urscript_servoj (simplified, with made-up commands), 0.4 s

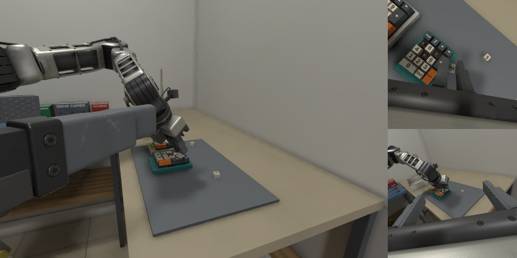R joints 16 18 16 138 -92 80 -20, 374 -127 265, 45 89 -7, 90 -45 0, 110. L joints 105 45 -116 117 -119 87 118, 471 251 81, 42 39 -82, 68 -73 0, 15. Torso joints 337. Camera 449 -287 299, 10 95 -28, 99 -10 2
right: servoj([0.2767, 0.3228, 0.2773, 2.4041, -1.6089, 1.3955, -0.3577])
right: rq_move(0)
left: servoj([1.8391, 0.7835, -2.0237, 2.0450, -2.0755, 1.5181, 2.0625])
left: rq_move(221)
set_torso([0.337])

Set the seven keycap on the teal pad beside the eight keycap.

right: servoj([0.2775, 0.3229, 0.2766, 2.4036, -1.6092, 1.3955, -0.3568])
left: servoj([1.8155, 0.7224, -2.0214, 1.8057, -1.8499, 1.7142, 2.4425])
left: rq_move(226)
